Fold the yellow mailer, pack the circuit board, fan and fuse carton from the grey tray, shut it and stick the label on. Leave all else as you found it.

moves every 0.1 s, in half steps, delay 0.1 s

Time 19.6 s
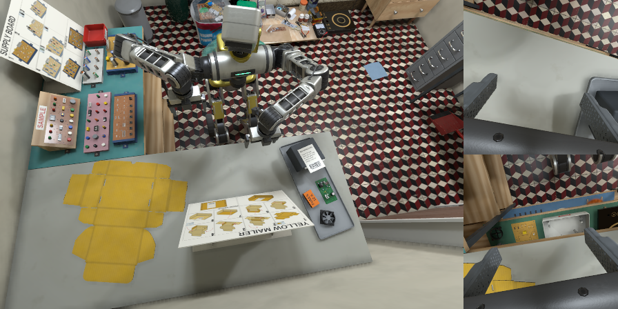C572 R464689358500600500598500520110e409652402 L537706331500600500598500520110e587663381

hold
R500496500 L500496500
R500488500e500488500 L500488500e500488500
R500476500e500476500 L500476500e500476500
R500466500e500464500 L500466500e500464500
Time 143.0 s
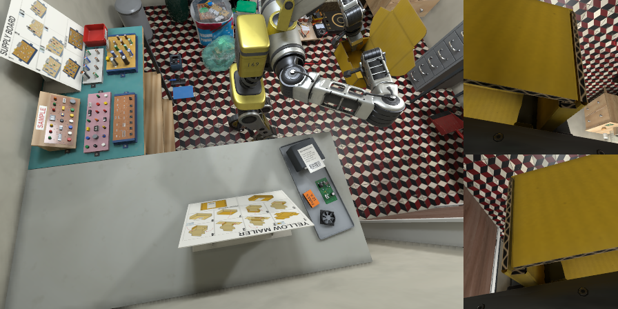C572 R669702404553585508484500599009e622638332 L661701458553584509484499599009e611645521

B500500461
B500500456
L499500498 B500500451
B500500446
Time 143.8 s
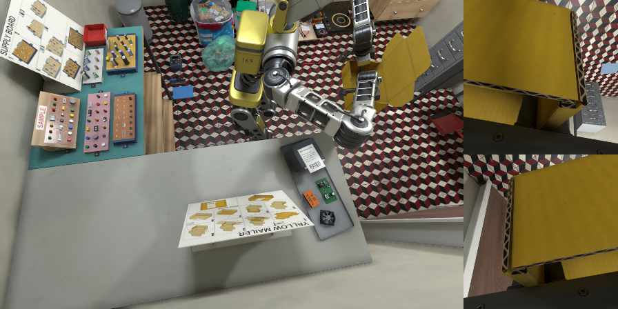C572 R658702368553585493513500599009e592638313 L666701423553584494513499599009e636645497

R499498498 B500500427
B500500424
L500500500 B500500422
L500500500 B500500420
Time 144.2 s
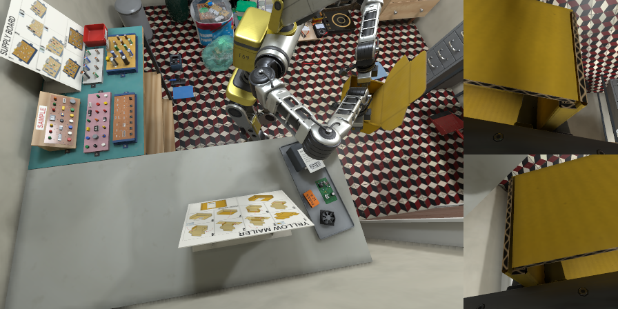C572 R642702344550585482534500594009e566638304 L663701396550584482534499594009e650645475

B500500418
B500500416
B500500415
B500500414
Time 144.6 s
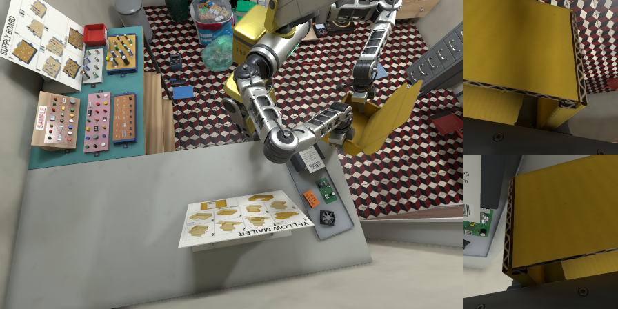C572 R620702322544585470556500583009e536638302 L652701367545584470556499583009e659645447

B500500414
B500500414
B500500414
B500500415
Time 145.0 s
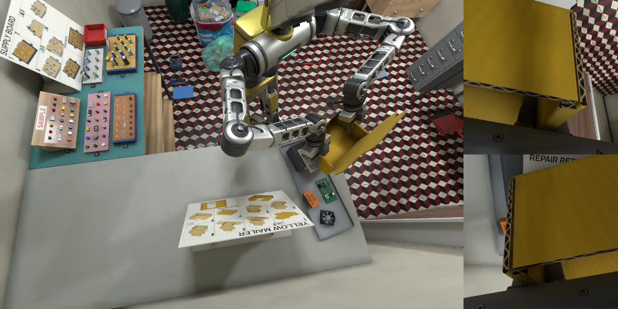C572 R591702306535585460576500565009e504638308 L633701340535585460576499566009e661645416

L500500500501500502500 B500500416
B500500418
B500500420
B500500422
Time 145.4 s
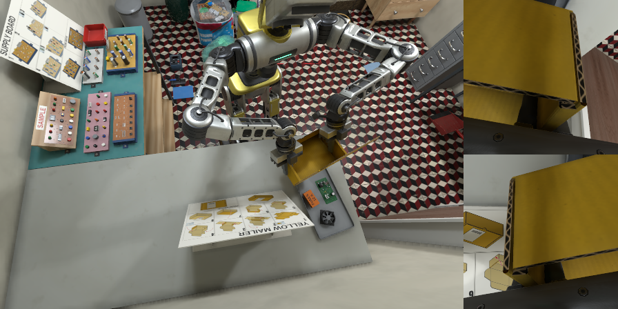C572 R559702297523585452590500544009e476638321 L609701320524585452590500544009e655645387

B500500425
B500500428
B500500431
L501500502 B500500435
